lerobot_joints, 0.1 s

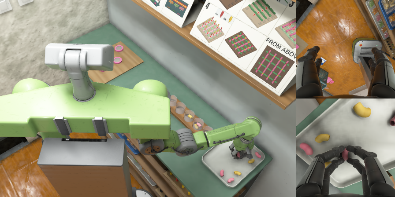R joints 77 -1 50 52 135 126 -40, 186 -639 20, 0 0 -100, -16 99 0, 4, tips 19 -9 146, 18 10 146, -18 9 146, -18 -11 146. L joints 36 -36 58 92 64 -153 118, 316 368 67, 0 0 -100, 0 -100 0, 126, tips 18 74 147, 18 -74 147, -18 -74 147, -18 74 147. Torso joints 735. Base. Camera -518 -216 1333, 63 3 -78, 2 -100 -1
{"right_j1.pos": 76.5, "right_j2.pos": -1.3, "right_j3.pos": 50.1, "right_j4.pos": 52.3, "right_j5.pos": 135.5, "right_j6.pos": 125.9, "right_j7.pos": -40.1, "right_grip.pos": 3, "right_thumb_x.pos": 18.6, "right_thumb_y.pos": -9.4, "right_thumb_z.pos": 145.9, "right_index_x.pos": 18.4, "right_index_y.pos": 10.2, "right_index_z.pos": 145.7, "right_middle_x.pos": -18.4, "right_middle_y.pos": 9.4, "right_middle_z.pos": 146.0, "right_ring_x.pos": -18.4, "right_ring_y.pos": -10.7, "right_ring_z.pos": 146.0, "left_j1.pos": 36.1, "left_j2.pos": -35.8, "left_j3.pos": 58.2, "left_j4.pos": 92.5, "left_j5.pos": 64.4, "left_j6.pos": -153.2, "left_j7.pos": 118.4, "left_grip.pos": 100, "left_thumb_x.pos": 18.4, "left_thumb_y.pos": 74.0, "left_thumb_z.pos": 146.6, "left_index_x.pos": 18.4, "left_index_y.pos": -74.1, "left_index_z.pos": 146.5, "left_middle_x.pos": -18.4, "left_middle_y.pos": -74.1, "left_middle_z.pos": 146.5, "left_ring_x.pos": -18.4, "left_ring_y.pos": 74.1, "left_ring_z.pos": 146.5, "t1.pos": 734.9, "forward.pos": 0.0, "left.pos": 0.0, "turn_left.pos": 0.0}

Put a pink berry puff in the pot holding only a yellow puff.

{"right_j1.pos": 76.1, "right_j2.pos": -2.4, "right_j3.pos": 52.5, "right_j4.pos": 52.7, "right_j5.pos": 133.7, "right_j6.pos": 128.7, "right_j7.pos": -41.4, "right_grip.pos": 0, "right_thumb_x.pos": 18.2, "right_thumb_y.pos": -2.2, "right_thumb_z.pos": 142.1, "right_index_x.pos": 18.4, "right_index_y.pos": -1.0, "right_index_z.pos": 141.2, "right_middle_x.pos": -18.4, "right_middle_y.pos": -2.9, "right_middle_z.pos": 140.5, "right_ring_x.pos": -18.4, "right_ring_y.pos": 1.4, "right_ring_z.pos": 141.2, "left_j1.pos": 36.1, "left_j2.pos": -35.8, "left_j3.pos": 58.1, "left_j4.pos": 92.4, "left_j5.pos": 64.4, "left_j6.pos": -153.2, "left_j7.pos": 118.3, "left_grip.pos": 100, "left_thumb_x.pos": 18.4, "left_thumb_y.pos": 74.0, "left_thumb_z.pos": 146.6, "left_index_x.pos": 18.4, "left_index_y.pos": -74.1, "left_index_z.pos": 146.5, "left_middle_x.pos": -18.4, "left_middle_y.pos": -74.1, "left_middle_z.pos": 146.5, "left_ring_x.pos": -18.4, "left_ring_y.pos": 74.1, "left_ring_z.pos": 146.5, "t1.pos": 735.0, "forward.pos": -0.1, "left.pos": -0.1, "turn_left.pos": 0.0}
